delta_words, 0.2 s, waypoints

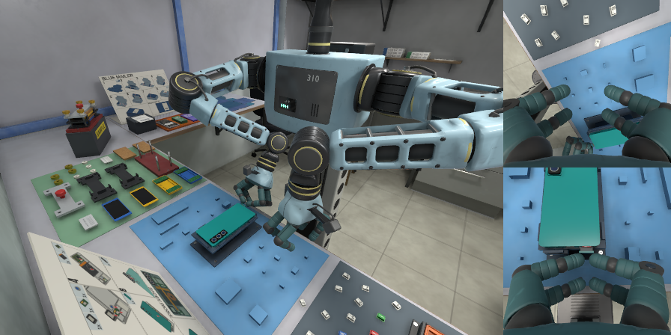R -12 477 549, -40 81 -42, -73 0 68, 4, tips 19 -10 109, 19 10 109, -19 10 109, -19 -10 109. L 99 396 348, 0 100 0, -88 0 -47, 40, tips 19 28 112, 19 -28 112, -19 -28 112, -19 28 112. Base. Camera 506, 0 52 86, 100 0 0

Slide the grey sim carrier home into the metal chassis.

R left 6 up 1 near 6 open 1t500500500i500500500m500500500r500500500 L right 0 tipaway 0 open 1t500500500i500500500m500500500r500500500 B500500500
